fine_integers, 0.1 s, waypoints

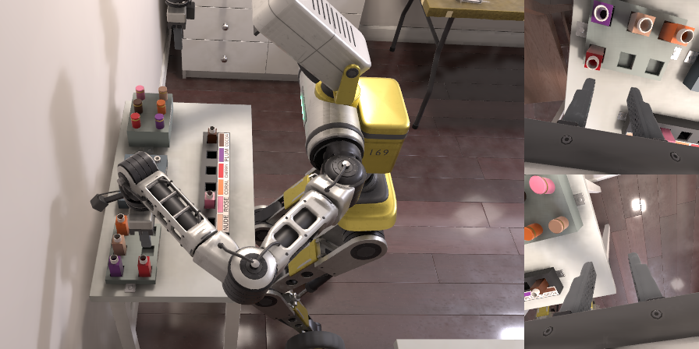R 424 -342 205, 0 0 -100, 0 -100 0, 40. L 455 258 135, 0 0 -100, 1 -100 0, 40. Base. Camera 301 938 1153, -8 -64 -76, -100 3 8
42353,-34247,20480,-31415,-11,-13,4027,45480,25814,13504,31399,136,-18,3997,0,0,0

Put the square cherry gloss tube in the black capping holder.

42320,-34177,20569,-31412,-1,-5,4027,46473,28710,9404,31379,30,76,3997,1,2,-3
